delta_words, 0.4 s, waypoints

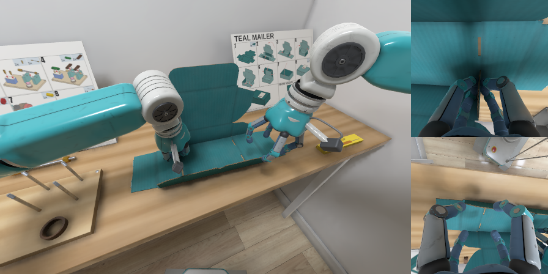R 153 266 255, -17 98 10, -93 -20 30, 67, tips 0 -40 123, 40 0 123, 0 40 123, -40 0 123. L -81 326 287, -1 96 29, -48 25 -84, 1, tips 0 8 120, 6 0 123, 0 -6 122, -9 0 122. Base. Head 1 43. Camera 1170, 0 68 73, 100 0 0

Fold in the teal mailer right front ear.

R right 35 down 3 away 11 tipaway 1 ccw 4 tipleft 3 open 1t500499500i501500500m500500500r499500500 L left 1 down 12 away 2 tipnear 1 close 1t500495497i484500490m500515491r515500492 B500500500 E500500
